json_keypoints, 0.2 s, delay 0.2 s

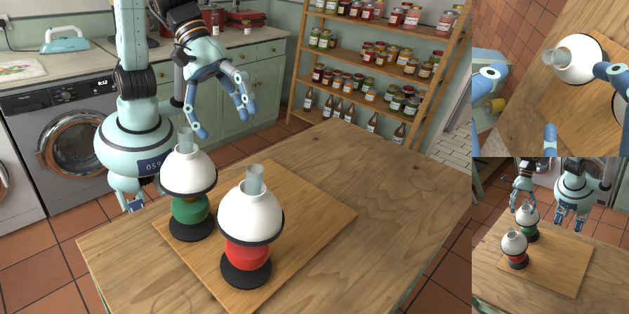R 555 -53 376, 66 6 -75, -75 -5 -66, 104, tips 0 -60 147, 52 30 147, -52 30 147. Base. Camera 931 -365 633, -62 53 -58, 63 77 4
{"arm": {"points": [476.5, -59.8, 466.7, 601.7, -49.5, 417.1, 508.5, -55.6, 335.6], "thumb": [0.0, -60.3, 146.9], "index": [52.2, 30.1, 147.0], "middle": [-51.6, 29.5, 146.8]}, "base": [0.0, 0.0, 0.000]}

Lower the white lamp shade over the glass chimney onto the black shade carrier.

{"arm": {"points": [470.0, -59.2, 471.6, 595.1, -48.8, 421.2, 500.8, -55.0, 340.0], "thumb": [0.0, -60.6, 146.9], "index": [52.8, 30.4, 146.9], "middle": [-52.6, 30.3, 146.7]}, "base": [0.1, 0.0, 0.000]}
